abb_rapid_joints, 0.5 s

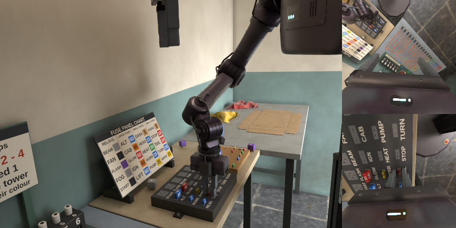R joints 23 26 -60 83 -64 -53 63, 359 -99 52, 0 0 -100, -79 61 -1, 16. L joints 132 23 -121 95 -75 37 156, 499 116 516, 0 0 -100, 0 100 0, 110. Torso joints 927. Base. Camera 578 645 498, -14 -96 -24, -99 16 -5
T_ROB_R: MoveAbsJ [23.1,26.3,-59.6,82.5,-64.0,-53.3,63.3], vmax, fine, tool0;
T_ROB_R: g_MoveTo 16.0;
T_ROB_L: MoveAbsJ [132.5,22.9,-120.6,94.8,-75.3,37.3,156.2], vmax, fine, tool0;
T_ROB_L: g_MoveTo 110.0;
Set_torso [926.7];
Set_base [0.0,0.0,0.0];

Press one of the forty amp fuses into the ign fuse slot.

T_ROB_R: MoveAbsJ [22.7,27.7,-57.6,85.8,-68.4,-53.8,66.4], vmax, fine, tool0;
T_ROB_R: g_MoveTo 26.0;
Set_base [0.0,0.1,0.0];
